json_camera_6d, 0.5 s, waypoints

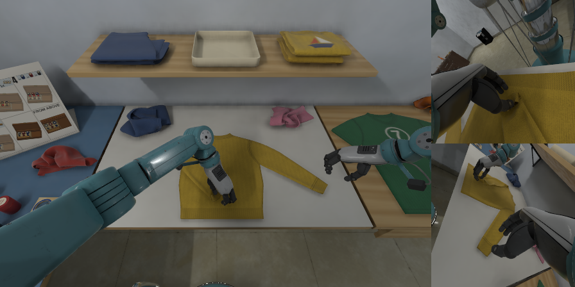R 376 92 605, 0 64 76, -83 -43 35, 36, tips 15 21 124, 21 72 125, 4 73 125. L 14 175 658, 0 64 76, -71 -54 45, 27, tips 15 -26 124, 21 -68 125, 4 -68 125. Base. Head 0 50. Camera 644, 0 -65 -76
{"right": {"position": [0.376, 0.092, 0.605], "rotation": [-0.554, 0.636, -0.538, -0.833, -0.425, 0.354], "gripper": 0.036, "thumb": [0.015, 0.021, 0.124], "index": [0.021, 0.072, 0.125], "middle": [0.004, 0.073, 0.125]}, "left": {"position": [0.014, 0.175, 0.658], "rotation": [-0.701, 0.544, -0.462, -0.714, -0.537, 0.450], "gripper": 0.027, "thumb": [0.015, -0.026, 0.124], "index": [0.021, -0.068, 0.125], "middle": [0.004, -0.068, 0.125]}, "base": [0.000, 0.000, 0.000], "head": [-0.001, 0.867]}

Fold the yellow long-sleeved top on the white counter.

{"right": {"position": [0.376, 0.092, 0.605], "rotation": [-0.554, 0.636, -0.538, -0.833, -0.425, 0.354], "gripper": 0.036, "thumb": [0.015, 0.021, 0.124], "index": [0.021, 0.072, 0.125], "middle": [0.004, 0.073, 0.125]}, "left": {"position": [0.024, 0.179, 0.649], "rotation": [-0.701, 0.544, -0.461, -0.714, -0.536, 0.451], "gripper": 0.026, "thumb": [0.015, -0.027, 0.124], "index": [0.021, -0.067, 0.126], "middle": [0.004, -0.068, 0.125]}, "base": [0.000, 0.000, 0.000], "head": [-0.001, 0.864]}
